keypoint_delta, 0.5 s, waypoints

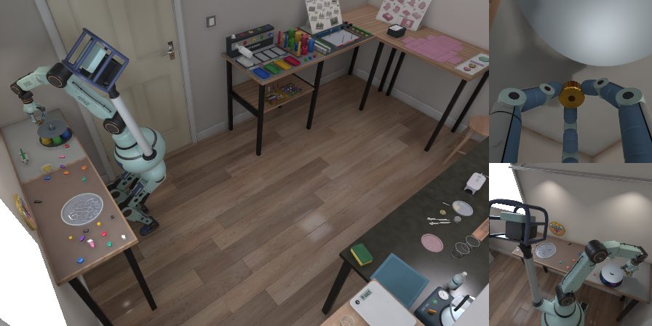R -1278 1338 1663, 0 100 0, -72 0 -69, 27, tips 0 -20 146, 20 11 146, -19 11 146. Base. Camera 1411, 1 71 70, 100 -1 0

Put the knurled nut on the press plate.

R528454482475501499527501502t500510496i487493494m514493494 B500500500
